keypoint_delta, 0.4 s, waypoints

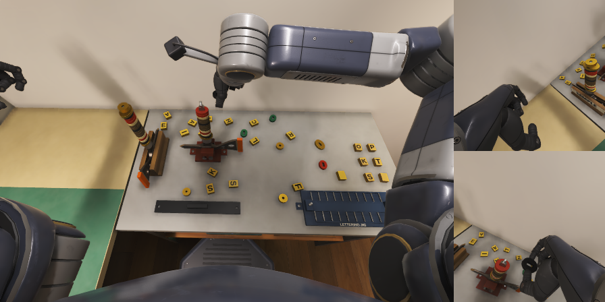R -18 365 372, -17 99 1, 9 0 100, 12, tips 17 28 107, 17 65 108, 6 45 63, -10 43 56, -22 42 51. L -491 331 327, 9 100 -1, -19 0 -98, 26, tips 16 -19 107, 16 -75 108, 6 -44 74, -10 -40 66, -21 -39 59. Base. Head 1 60. Camera 1410, 0 87 50, 100 0 0

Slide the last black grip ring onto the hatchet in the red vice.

R466501497501500511496500486t500510495i502490495m500499500r500500501l501499501 L500500500501501504499501496t500500501i500500500m500500500r500500500l500500499 B500500500 E502499
